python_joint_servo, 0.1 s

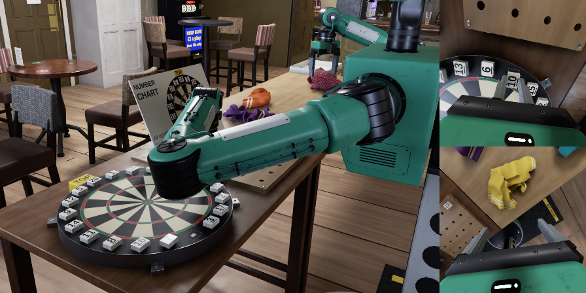R joints 103 91 -78 122 -76 111 -118, 392 -479 252, -1 0 -100, -48 -88 0, 110. L joints 72 48 -75 119 79 -96 -21, 507 197 57, 0 0 -100, -100 0 0, 25. Torso joints 573. Base. Camera -64 1085 545, 47 -80 -37, -86 -52 2
right.servo_j([1.804, 1.587, -1.355, 2.124, -1.329, 1.945, -2.059])
right.gripper.move(0.110)
left.servo_j([1.254, 0.835, -1.317, 2.071, 1.378, -1.678, -0.372])
left.gripper.move(0.025)
torso.move(0.573)
base.move(0.000, 0.000, 0.000)

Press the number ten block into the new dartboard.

left.servo_j([1.253, 0.832, -1.318, 2.069, 1.376, -1.678, -0.370])
left.gripper.move(0.000)
